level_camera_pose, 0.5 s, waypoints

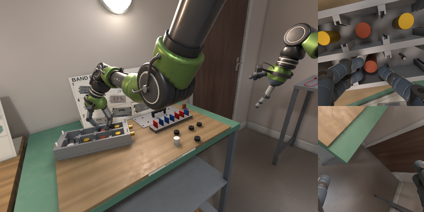R 419 218 650, -20 74 65, 20 -62 76, 126, tips 0 -75 146, 12 74 147, -12 74 147. L -274 328 595, 3 100 -1, -100 3 -2, 22, tips 0 20 145, 12 -19 147, -12 -19 146. Base. Camera 404, -2 38 92, 100 6 0
R605555412480574565520438576126t500500500i500500500m500500500 L431582399503600499400503498022t500500500i500500500m500500500 B500500500

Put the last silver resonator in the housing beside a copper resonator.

L434575398503600499400503498024t500501500i500499499
